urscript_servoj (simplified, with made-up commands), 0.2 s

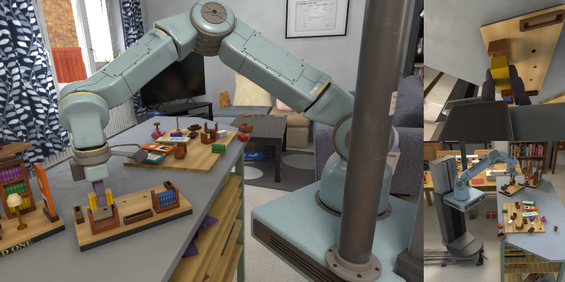R joints -36 52 50 89 -62 71 -9, 297 516 97, -1 0 -100, 100 -5 -1, 22. Torso joints 562. Camera -281 599 393, 80 -50 -32, -54 -84 -4
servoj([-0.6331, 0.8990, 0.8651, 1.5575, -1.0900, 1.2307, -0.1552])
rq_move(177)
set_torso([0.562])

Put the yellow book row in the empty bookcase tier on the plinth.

servoj([-0.6327, 0.8997, 0.8646, 1.5590, -1.0905, 1.2281, -0.1539])
rq_move(191)
